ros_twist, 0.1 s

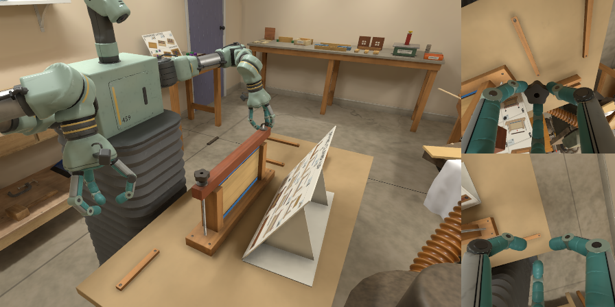R 394 -359 268, 29 -11 -95, -69 -72 -12, 40, tips 0 -28 132, 24 13 133, -24 14 133. L 425 368 175, 29 11 -95, -19 98 6, 34, tips 0 24 147, 24 -15 147, -20 -12 147. Base. Camera 837 -619 651, -44 75 -50, 86 50 0

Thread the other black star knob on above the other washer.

right_twist: {linear: {x: 0.003, y: -0.003, z: -0.002}, angular: {x: 0.00, y: 0.00, z: 0.00}}
right_gripper: {position: 0.040}
right_thumb: {thumb_x: 0.000, thumb_y: 0.000, thumb_z: 0.000}
right_index: {index_x: 0.000, index_y: 0.000, index_z: 0.000}
right_middle: {middle_x: 0.000, middle_y: 0.000, middle_z: 0.000}
left_twist: {linear: {x: 0.053, y: -0.145, z: 0.165}, angular: {x: -0.35, y: 0.07, z: 0.47}}
left_gripper: {position: 0.019}
left_thumb: {thumb_x: 0.000, thumb_y: 0.000, thumb_z: 0.000}
left_index: {index_x: -0.014, index_y: 0.011, index_z: -0.008}
left_middle: {middle_x: 0.000, middle_y: 0.000, middle_z: 0.000}
cmd_vel: {linear: {x: 0.000, y: 0.000}, angular: {z: 0.00}}
